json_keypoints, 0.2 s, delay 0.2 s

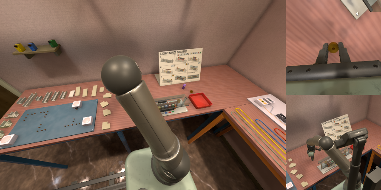R 516 126 58, 0 0 -100, -76 65 0, 24. Base. Head -12 49. Camera 9 134 633, 65 -13 -75, -20 -98 0
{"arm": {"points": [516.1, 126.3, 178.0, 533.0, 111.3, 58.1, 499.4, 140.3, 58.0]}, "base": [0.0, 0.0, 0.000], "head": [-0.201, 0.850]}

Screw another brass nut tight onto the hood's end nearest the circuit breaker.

{"arm": {"points": [489.0, 122.5, 222.4, 497.9, 118.1, 102.3, 479.2, 126.4, 102.4]}, "head": [-0.200, 0.850]}
